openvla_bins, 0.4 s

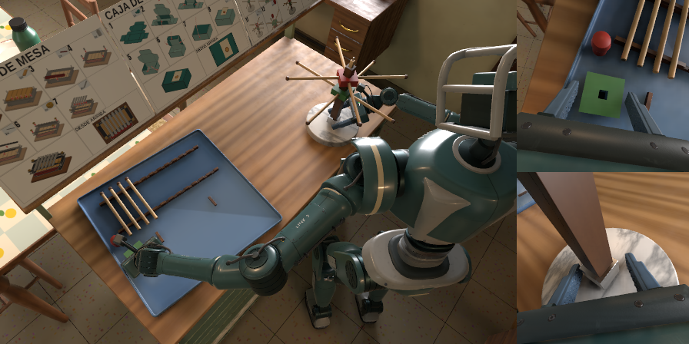R 280 -200 1397, -87 31 38, -7 -84 53, 67. L -353 239 1092, -46 10 88, 67 -61 42, 72. Base. Camera 1916, 4 -54 -84

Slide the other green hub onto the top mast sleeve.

128 128 128 128 128 128 154 127 129 130 128 128 128 167 128 128 128
